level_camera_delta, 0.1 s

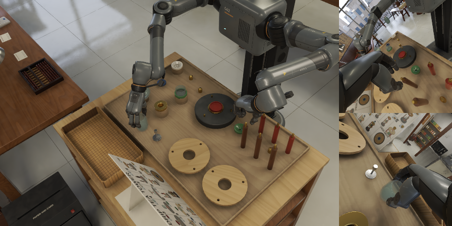R -227 1107 930, -1 100 -1, -40 -2 -91, 50, tips 17 11 124, 26 77 125, 6 77 124, -13 40 63. L 204 972 799, 0 100 0, 58 0 -82, 35, tips 17 -21 123, 26 -72 125, 6 -73 124, -13 -40 67. Base. Camera 1173, -7 75 65, 100 9 0

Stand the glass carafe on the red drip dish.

R514480499500500500485t501519498i499489499m500489498r500500497 L500500500500500500501t500500500i500500500m500500500r500500500 B500500500
